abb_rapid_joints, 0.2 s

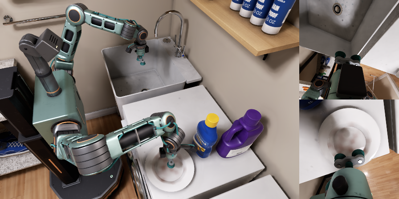R joints 159 40 17 102 65 -41 -41, 473 -436 936, 0 0 -100, -17 -98 0, 40. L joints 155 7 28 92 40 -62 -3, 535 169 1016, 0 0 -100, 17 -99 0, 40. Torso joints 496. Camera 269 -752 1755, 22 62 -75, 94 -33 0
T_ROB_R: MoveAbsJ [158.6,40.0,17.3,102.0,65.0,-41.3,-40.8], vmax, fine, tool0;
T_ROB_R: g_MoveTo 40.0;
T_ROB_L: MoveAbsJ [154.7,6.6,28.4,91.9,39.5,-62.4,-2.5], vmax, fine, tool0;
T_ROB_L: g_MoveTo 40.0;
Set_torso [495.6];

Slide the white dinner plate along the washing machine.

T_ROB_R: MoveAbsJ [158.1,40.4,17.4,102.2,64.6,-40.6,-40.5], vmax, fine, tool0;
T_ROB_L: MoveAbsJ [154.6,6.6,28.3,91.8,39.5,-62.4,-2.5], vmax, fine, tool0;
